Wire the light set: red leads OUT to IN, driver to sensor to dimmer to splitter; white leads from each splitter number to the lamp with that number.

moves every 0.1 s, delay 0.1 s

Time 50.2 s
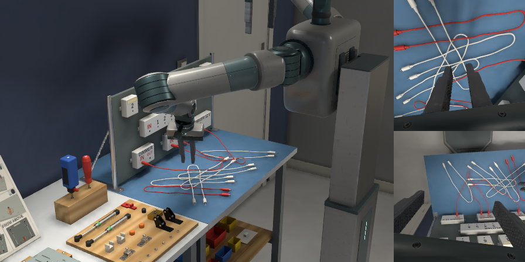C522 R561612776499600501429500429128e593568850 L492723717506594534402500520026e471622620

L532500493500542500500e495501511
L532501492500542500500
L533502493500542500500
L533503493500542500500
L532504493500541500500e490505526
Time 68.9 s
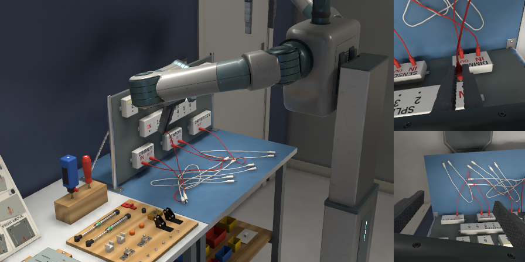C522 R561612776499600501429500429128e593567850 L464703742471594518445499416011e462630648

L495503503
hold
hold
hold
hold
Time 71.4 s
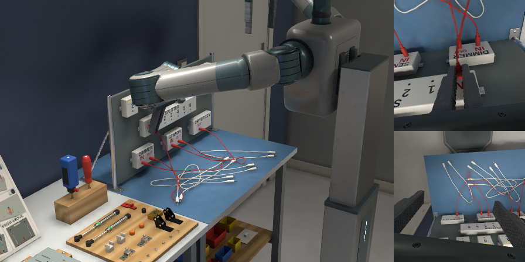C522 R561612776499600501429500429128e593568850 L456706747472594518445499416011e462630652

L501499500500500500500
hold
hold
hold
hold
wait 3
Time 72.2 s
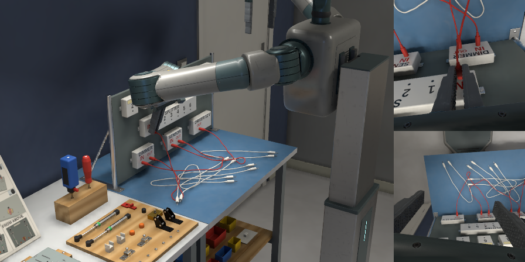C522 R561612776499600501429500429128e593567850 L456706747472594518445499416011e462630652

L502499500500500500515
hold
hold
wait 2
L504493498501500501500
L508484495
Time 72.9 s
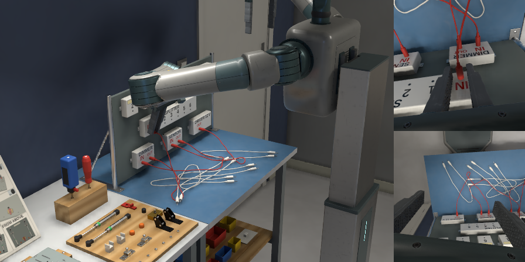C522 R561612776499600501429500429128e593567850 L456706747472594518445500416026e462630652

L520476488501501502500
L536471477
L543476470500509500500
L540485467500520500500
L531495469499531499500e510490454
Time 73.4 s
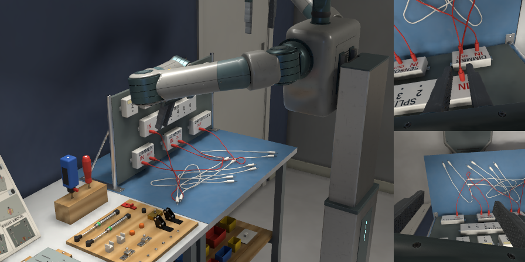C522 R561612776499600501429500429128e593567850 L466697740471594520442500419026e462627646

L522502472499538499500
L516506476499540499500
L512507478499541499500
L510508480499541499500
L508508481499542499500
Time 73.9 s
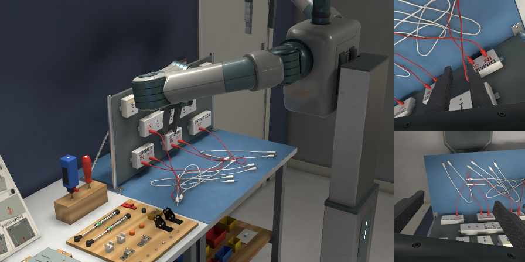C522 R561612776499600501429500429128e593568850 L473699730485594530410499456026e467624629

L508508482499542500500
L507508482499542500500
L506508483499542500500
L505508483499541500500e504496491
L505508484499541501500
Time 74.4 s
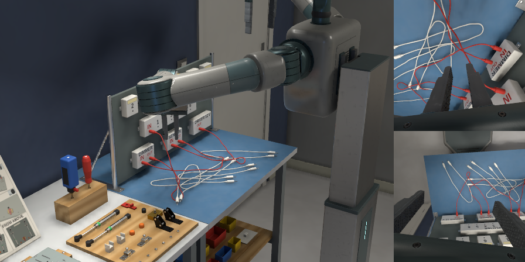C522 R561612776499600501429500429128e593568850 L476702723503595532401500511026e472624618

L505508483499541501500
L505508483499542501500
L505508483499542501500
L505509484499542501500
L505509484499542501500
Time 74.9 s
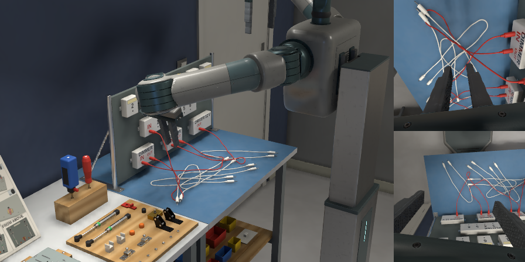C522 R561612776499600501429500429128e593568850 L477706716518595524421500561026e472623617

L505509484499542501500e494501512
L504509484500542501500e494501513
L504509484500542501500e493501516
L504509484500542501500
L504510484500541501500
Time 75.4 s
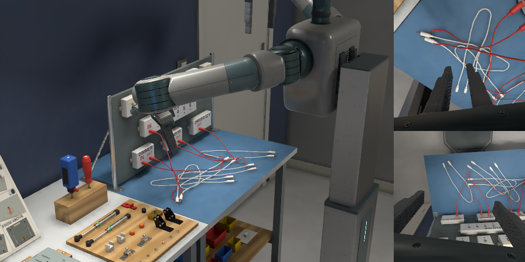C522 R561612776499600501429500429128e593567850 L478710710527596511466499594026e471624620

L503510484499541501500
L504511484499541501500
L504511484500542501500
L504511484500542501500e495503513
L503511484500542501500e495501512
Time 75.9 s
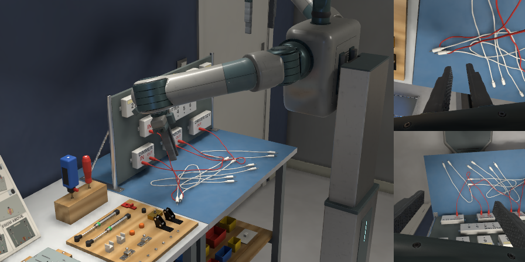C522 R561612776499600501429500429128e593568850 L479714704528596495520499598026e469626625

L503512484500541502500e495500513
L503513484501541501500
L504514484501541501500
L504515484501542501500
L504517484501542501500
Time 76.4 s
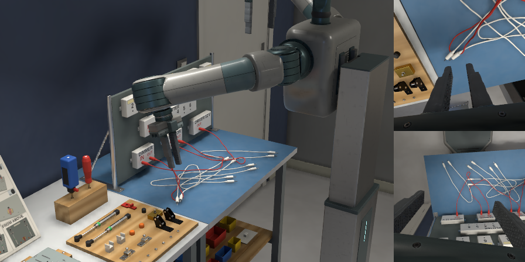C522 R561612776499600501429500429128e593568850 L480720697520596482569499573026e467626629

L504518484501541501500
L503521484501541501500
L503524485501541501500
L503529486500537501500
L503533489500530500500e500513505
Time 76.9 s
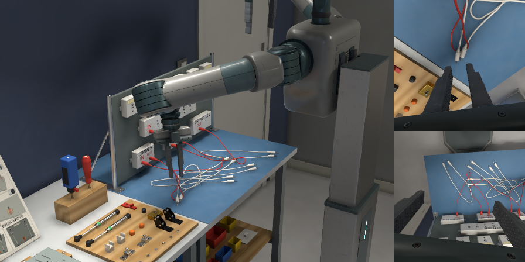C522 R561612776499600501429500429128e593568850 L480728691507597476597499525026e467630629

L503529492500521500500e499509506
L502519496e499505504
Le500504501
hold
hold
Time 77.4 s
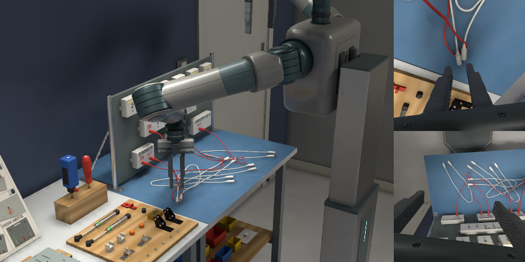C522 R561612776499600501429500429128e593567850 L481737689501597476600499502026e468633631

hold
L501500499500500500485
L501508492501500500500
L501517484502500500500
L502526479503500500500
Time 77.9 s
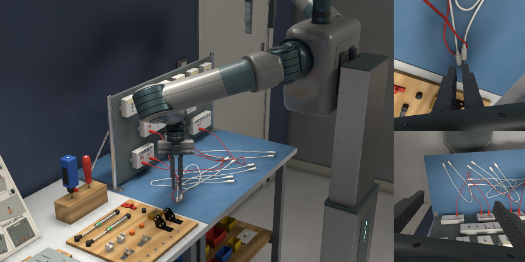C522 R561612776499600501429500429128e593567850 L481738688501597476600499502011e468634630

L502530479
L502528484
L502524490502500501500
L501516495501500501500
hold
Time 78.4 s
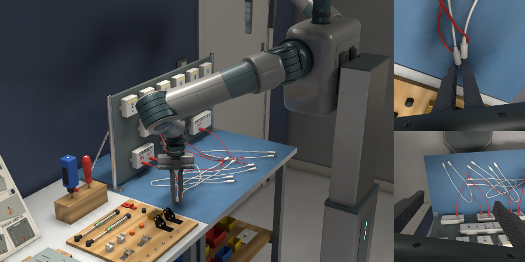C522 R561612775499600501429500429128e593567850 L481749681501598479600499502011e471637624

hold
hold
hold
L501498499500500500489
L500498498
L497498494
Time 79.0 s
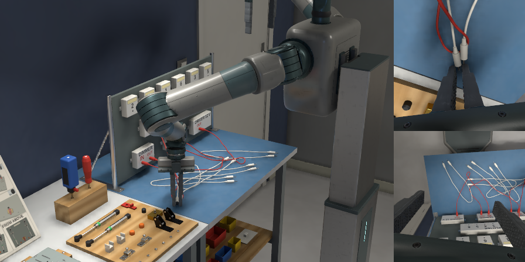C522 R561612776499600501429500429128e593567850 L481750681501598479600500502004e471639624

L493498490
L490498487
L490498487
L493498490
hold
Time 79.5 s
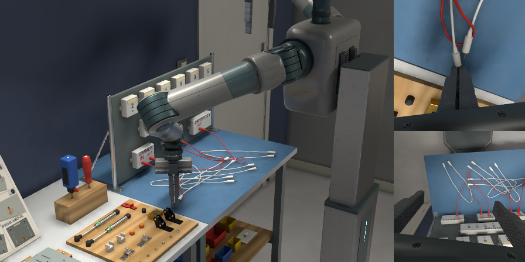C522 R561612776499600501429500429128e593567850 L478750678501598479600499502002e472637621

hold
hold
hold
L501499500500500500517
L501500501
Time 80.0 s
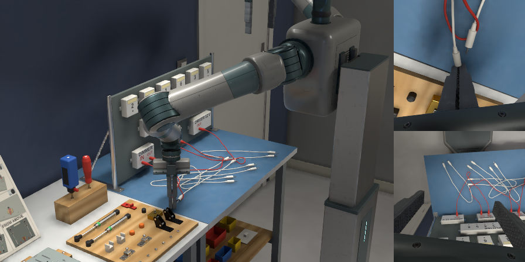C522 R561612776499600501429500429128e593567850 L477750676501598479600500502003e473637620

L501499505
L501499511
L501497515
L501497517
L501497517e492500517
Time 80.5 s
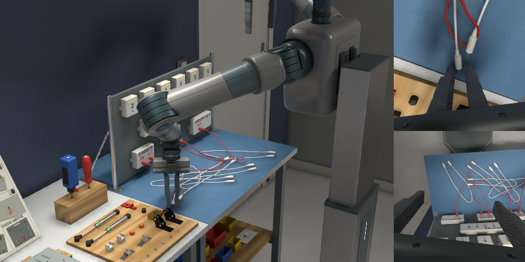C522 R561612776499600501429500429128e593567850 L477750679501598479600499502019e472637622

L501497516
L501497512
hold
hold
hold
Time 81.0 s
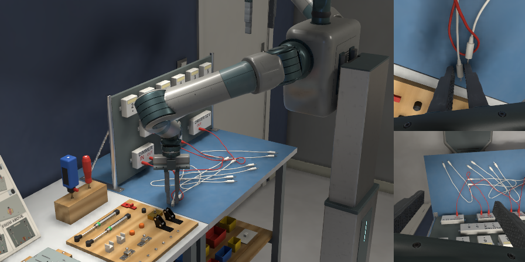C522 R561612776499600501429500429128e593568850 L477749684501598479600499502019e470637627

hold
L501499500500500500481
hold
hold
hold
